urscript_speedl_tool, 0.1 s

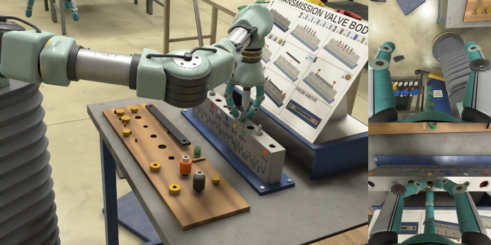R 171 525 1028, 0 100 0, 9 0 100, 18, tips 0 -16 146, 16 9 146, -14 9 146. L -369 363 1354, 0 100 0, 79 0 -61, 142, tips 0 82 147, 71 -41 147, -71 -41 147. Base. Camera 644, 2 48 88, 100 -4 0

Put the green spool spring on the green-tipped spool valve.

speedl(in_tool([0.000, 0.000, 0.000, 0.00, 0.00, 0.00]), a=5) # right
rq_move(214) # right
set_thumb([0.000, 0.000, 0.000]) # right
set_index([0.000, 0.000, 0.000]) # right
set_middle([0.000, 0.000, 0.000]) # right
speedl(in_tool([0.000, 0.000, 0.000, 0.00, 0.00, 0.00]), a=5) # left
rq_move(0) # left
set_thumb([0.000, 0.000, 0.000]) # left
set_index([0.000, 0.000, 0.000]) # left
set_middle([0.000, 0.000, 0.000]) # left
set_base([0.000, 0.000, 0.00])
